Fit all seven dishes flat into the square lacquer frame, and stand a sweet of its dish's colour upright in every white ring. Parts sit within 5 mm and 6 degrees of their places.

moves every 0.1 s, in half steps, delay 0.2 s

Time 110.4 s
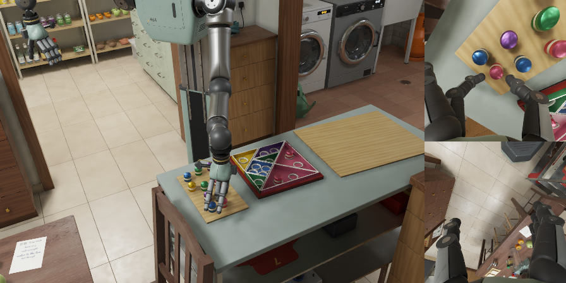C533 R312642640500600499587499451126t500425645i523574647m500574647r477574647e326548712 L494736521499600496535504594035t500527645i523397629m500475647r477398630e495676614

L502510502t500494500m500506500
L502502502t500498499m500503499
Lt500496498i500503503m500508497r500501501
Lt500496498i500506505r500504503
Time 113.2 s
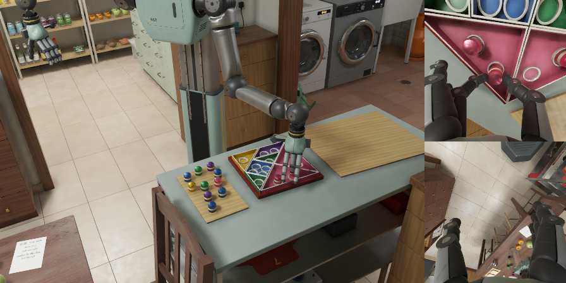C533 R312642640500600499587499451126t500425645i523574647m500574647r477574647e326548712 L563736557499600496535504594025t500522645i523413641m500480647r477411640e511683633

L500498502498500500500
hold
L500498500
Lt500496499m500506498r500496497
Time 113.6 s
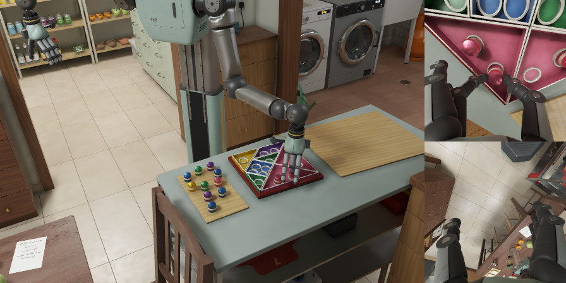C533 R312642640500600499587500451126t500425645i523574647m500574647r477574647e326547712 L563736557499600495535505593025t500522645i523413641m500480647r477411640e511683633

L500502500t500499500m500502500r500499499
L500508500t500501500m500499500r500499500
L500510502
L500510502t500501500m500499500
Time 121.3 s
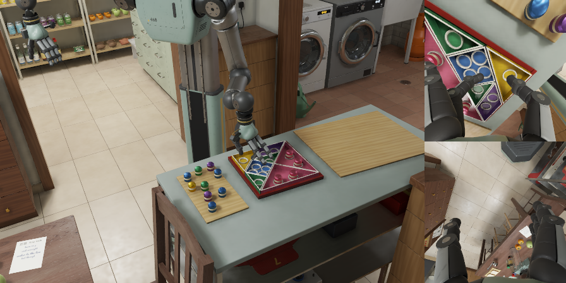C533 R312642640500600499587499451126t500425645i523574647m500574647r477574647e326548712 L516730577504600498425505566042t500530645i523399631m500471647r477398629e518684663

L390500502500490502500
L396504502500492502500
L422512501500494502500
L456518501500496502500
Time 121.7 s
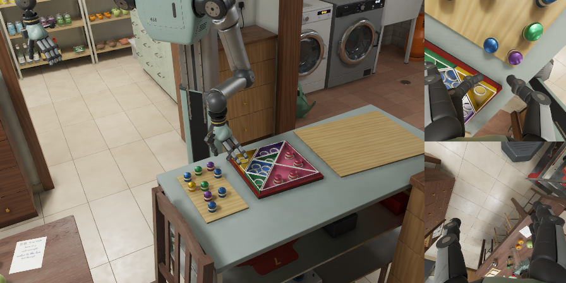C533 R312642640500600499587499451126t500425645i523574647m500574647r477574647e326548712 L490731578504600498421505561042t500530645i523399631m500471647r477398629e521684658

L478512500
hold
hold
hold
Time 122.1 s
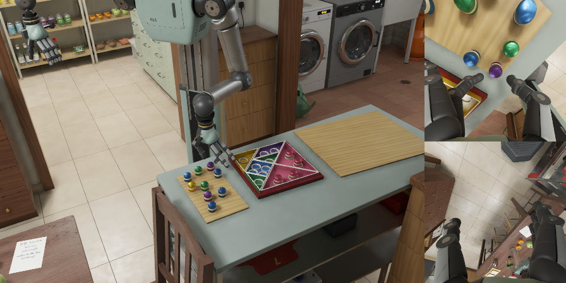C533 R312642640500600499587499451126t500425645i523574647m500574647r477574647e326548712 L481734578504600498419504559042t500530645i523399631m500471647r477398629e519685654

hold
L502500502
hold
L504500502
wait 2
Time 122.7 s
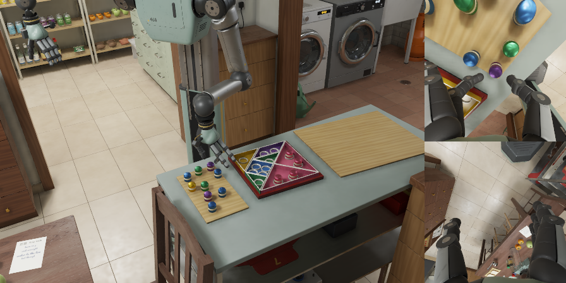C533 R312642640500600499587499451126t500425645i523574647m500574647r477574647e326548712 L481734578504600498419504559042t500530645i523399631m500471647r477398629e518685655

hold
L500512502500498498500t500497500i500498498m500503500
L500526502498498498500t500495500m500505500
L502528502
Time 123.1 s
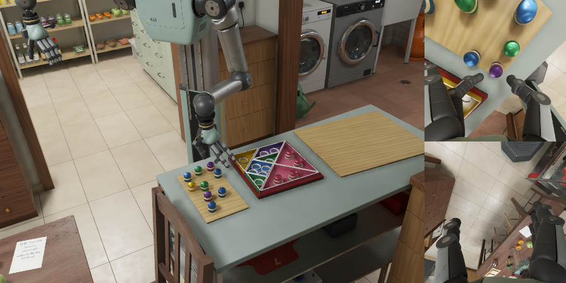C533 R312642640500600499587499451126t500425645i523574647m500574647r477574647e326548712 L482734578504600498419504559041t500530645i523399631m500471647r477398629e518685655

L502522502t500495500m500505500
L502512502t500495500m500505500
Lm500505500
Lt500495500m500505500
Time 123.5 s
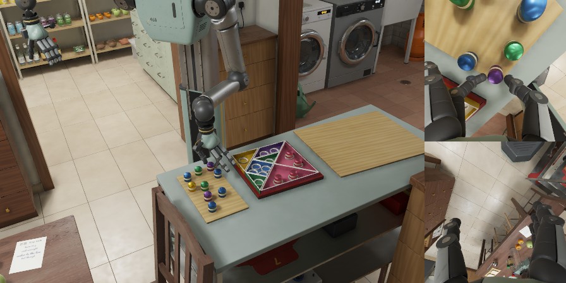C533 R312642640500600499587499451126t500425645i523574647m500574647r477574647e326548712 L481740578504600498419505558031t500525645i523400631m500477647r477398629e515685657

Lt500498500i500498498m500503499
Lt500496499i500501500m500507498r500505504
Li500503502r500506505
Lt500495499i500503503m500508498r500506505
Li500501501r500506505
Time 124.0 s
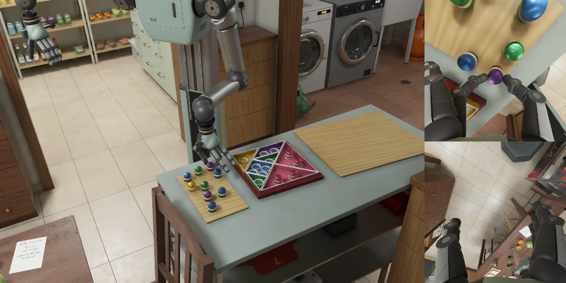C533 R312642640500600499587499451126t500425645i523574647m500574647r477574647e326548712 L482740578504600498419505558026t500523645i523402634m500479647r477400631e515685657

Lr500506505
L502498500i500501500r500507505
Lt500495498i500501501r500503502
hold
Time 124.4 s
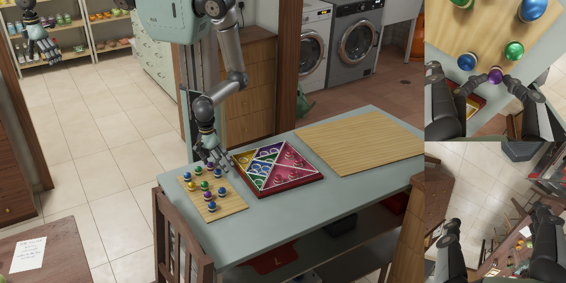C533 R312642640500600499587499451126t500425645i523574647m500574647r477574647e326548712 L482740578504600498419505558025t500523645i523405636m500480647r477407637e515685657

Li500503502r500501500
Li500501501r500502501
L500490500
L500474500i500501500r500503502
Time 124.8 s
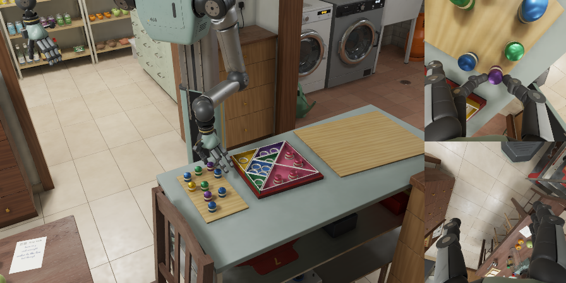C533 R312642640500600499587499451126t500425645i523574647m500574647r477574647e326548712 L482740578504600498419505558025t500522645i523408638m500480647r477410639e515685657

L515456504500492500500i500500499
L538442514500478500500i500500499
L565448525500460500500i500504502
L590470534500444500500
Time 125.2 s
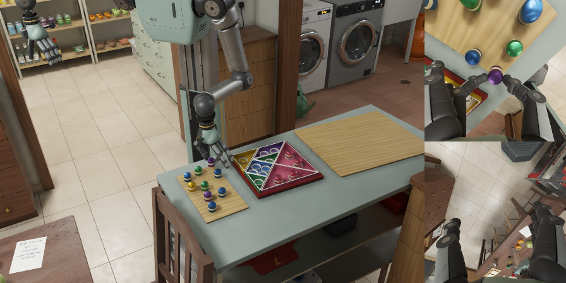C533 R312642640500600499587499451126t500425645i523574647m500574647r477574647e326548712 L483733578505600497416506554025t500522645i523408638m500480647r477413641e519684655

L601490539502436502500
L607498540502432500500e535482544
L605500539500430500500e531482543
L605500539500432498500e521486542
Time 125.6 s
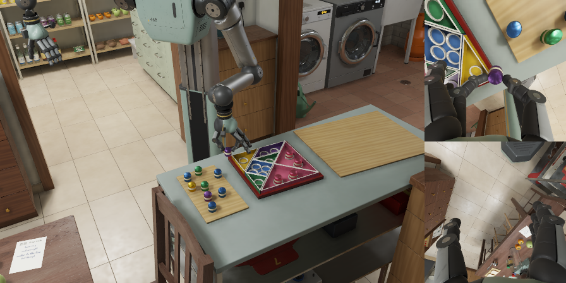C533 R312642640500600499587499451126t500425645i523574647m500574647r477574647e326548712 L503727586505600500401505514025t500522645i523412640m500480647r477414641e530681661

L605502539500432498500e511488541
L605504539500432500500e492496541
L592512534500440500500e472506533
L567528527502454498500e466510518
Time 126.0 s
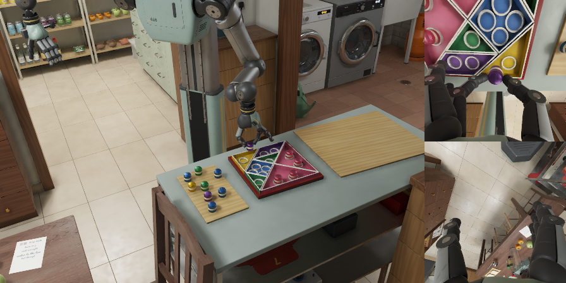C533 R312642640500600499587499451126t500425645i523574647m500574647r477574647e326548712 L526727594504600501408505462025t500522645i523412640m500480647r477414641e535677672

L540536518502472498500e460514506
L517536506e452516501
L502526502e460514500
L500512500
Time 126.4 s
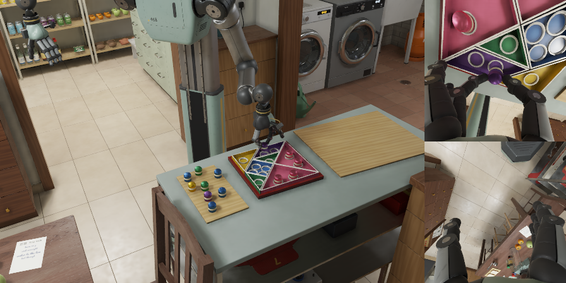C533 R312642640500600499587499451126t500425645i523574647m500574647r477574647e326548711 L538733599503600503423505436025t500522645i523412640m500480647r477414641e526680677

L502502502
hold
hold
L500506502t500498500m500504499
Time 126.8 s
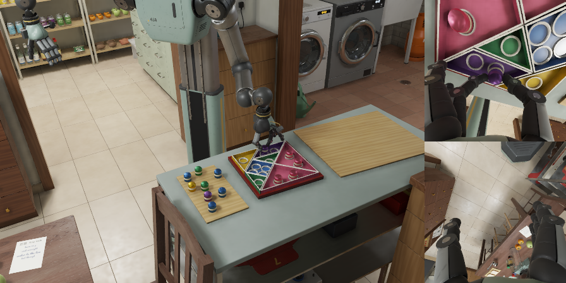C533 R312642640500600499587499451126t500425645i523574647m500574647r477574647e326548711 L538735598504600503423505437025t500522645i523412640m500480647r477414641e521682677

L500514504t500501500m500501500
L500514504m500499500
L500512502
Lt500501500m500499500
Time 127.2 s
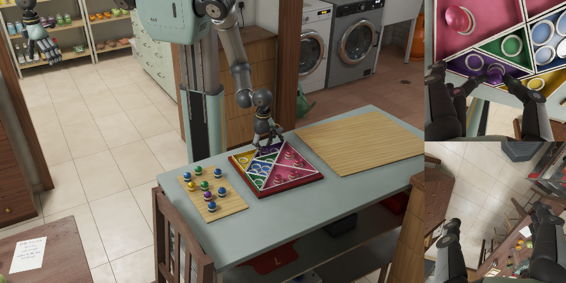C533 R312642640500600499587499451126t500425645i523574647m500574647r477574647e326548711 L538737599504600503423505437027t500523645i523412640m500479647r477414641e519682677

L502498502m500499500
L502482502t500505500i500499499m500495500r500499499
L498468496t500507500i500492495m500494500r500492495
L479464474500508500500t500505500i500489493r500488492
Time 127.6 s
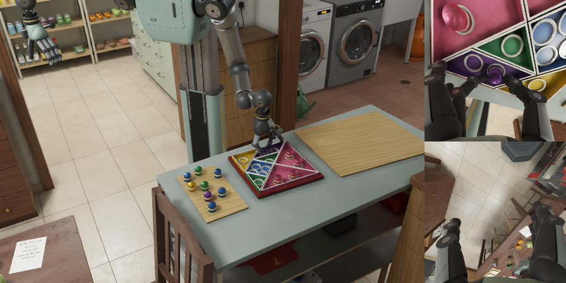C533 R312642640500600499587499451126t500425645i523574647m500574647r477574647e326548711 L538738599504600503423505437029t500524645i523412640m500477647r477414641e518683676

L456468447500516500500i500489492r500488491
L438480426500522502500i500493494r500492493
L428492415500528502500i500495496r500495495
L426498414500530500500r500496497
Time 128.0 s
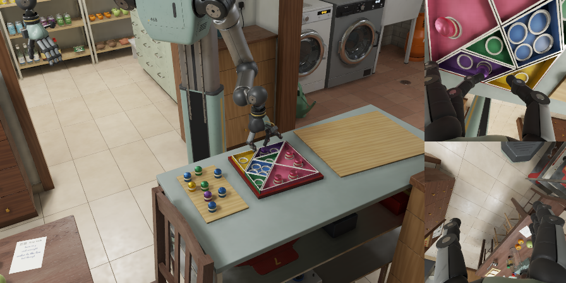C533 R312642640500600499587499451126t500425645i523574647m500574647r477574647e326548711 L531731591505600503418506443040t500530645i523402633m500472647r477402633e526681673

L424498414498530500500
L424496414498528502500
L424496416498528502500
L424498416498530502500
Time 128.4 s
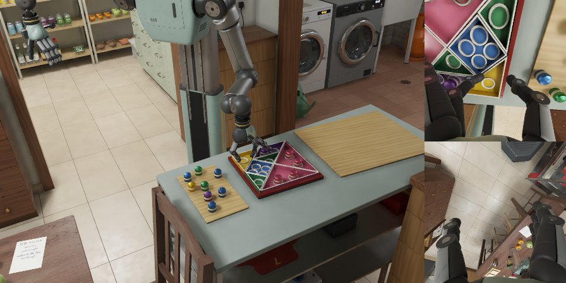C533 R312642640500600499587500451126t500425645i523574647m500574647r477574647e326548711 L515731572505600502407506463041t500530645i523397629m500472647r477397629e525683655

L424498414498530502500
L424498412498528500500
L424498414498528500500
L424500416498528502500
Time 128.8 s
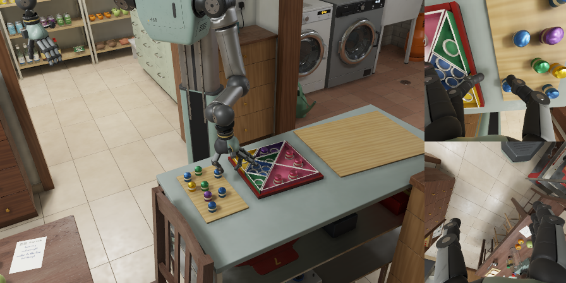C533 R312642640500600499587499451126t500425645i523574647m500574647r477574647e326548712 L498731552505600501401505484041t500530645i523398629m500472647r477397629e514683637

L429502423500528502500
L449510443498522500500
L470516465498512500500
L486510485498506502500
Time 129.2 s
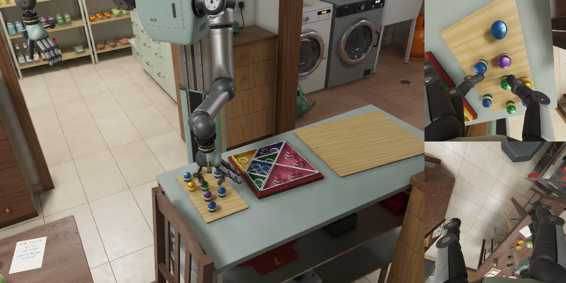C533 R312642640500600499587499451126t500425645i523574647m500574647r477574647e326548712 L482732534505600501400505505041t500530645i523398629m500472647r477397629e499679620

L498502498
hold
hold
L504512502500500498500t500498500m500503500
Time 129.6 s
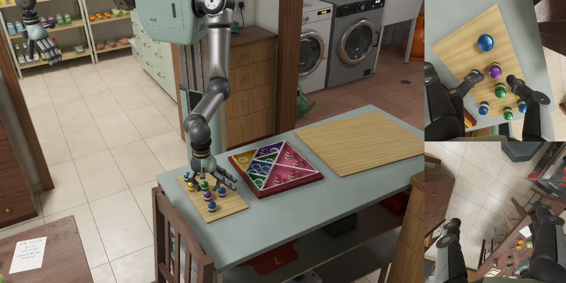C533 R312642640500600499587499451126t500425645i523574647m500574647r477574647e326548712 L479734531504600500401504509041t500530645i523398629m500472647r477397629e494677616

L506526503t500495500m500506500
L504528504
L502522504t500495500m500506500
L500512502t500495500m500506500
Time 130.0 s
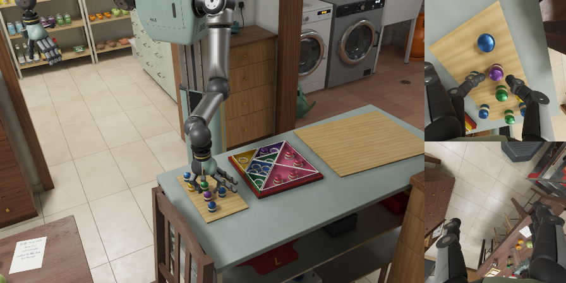C533 R312642640500600499587499451126t500425645i523574647m500574647r477574647e326548712 L480738531505600500401505510035t500527645i523398629m500475647r477397629e493678617

Lt500495500m500506500
Lt500499500m500503499
Lt500497499i500501501m500508497r500501501
Lt500496498i500504504r500504504
Lt500494498i500506505m500508497r500506505
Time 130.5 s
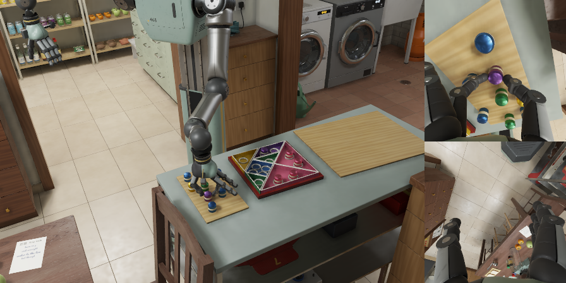C533 R312642640500600499587499451126t500425645i523574647m500574647r477574647e326548712 L480740531505600500401505509027t500523645i523398629m500479648r477397629e492678617

L502496502i500506505r500506505
L502478502i500505504r500505504
L507458505500498500500i500505504r500505504
L527444525500490500500
